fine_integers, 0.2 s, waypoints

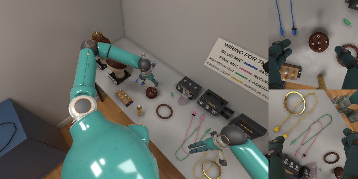R 361 -225 214, 0 0 -100, -77 64 0, 126, tips 0 -75 146, 12 74 147, -12 74 147. L 487 277 162, 29 5 -96, 17 -99 0, 98, tips 0 58 146, 12 -57 147, -12 -57 147. Base. Camera 38 -101 948, 35 43 -84, 74 -68 -4
36057,-22512,21443,13267,-28474,54,12610,0,-7489,14558,1152,7365,14673,-1151,7365,14673,48734,27684,16162,-30717,-2600,-4559,9787,0,5797,14577,1151,-5722,14660,-1152,-5680,14677,0,0,0

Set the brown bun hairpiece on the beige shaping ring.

36062,-22517,21514,13270,-28485,58,12610,0,-7487,14559,1151,7360,14675,-1152,7360,14675,49061,25939,11896,-30606,-2696,-5169,9845,0,5773,14568,1152,-5705,14659,-1152,-5717,14698,-7,-11,0
